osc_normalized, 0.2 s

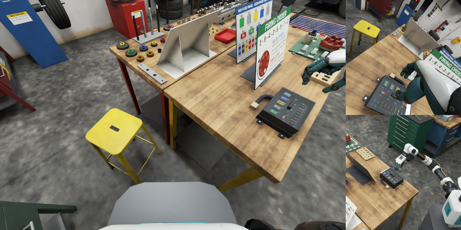R 436 -485 231, 0 3 -100, 74 67 2, 42, tips 15 18 124, 24 75 125, 6 75 125, -10 40 66, -22 39 59. Base. Camera 101 -7 531, 59 0 -81, -1 -100 0

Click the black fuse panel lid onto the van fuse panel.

done
